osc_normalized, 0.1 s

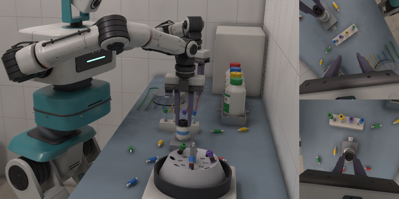R 427 119 93, 0 0 -100, 95 31 0, 31. L 360 333 143, 0 0 -100, -99 15 0, 62. Base. Camera 960 -1063 589, -47 83 -31, 87 49 1

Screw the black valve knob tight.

[0.000, 0.000, 0.000, 0.000, 0.000, 0.000, 0.30, 0.000, 0.000, 0.000, 0.000, 0.000, 0.000, 0.03, 0.000, 0.000, 0.000]
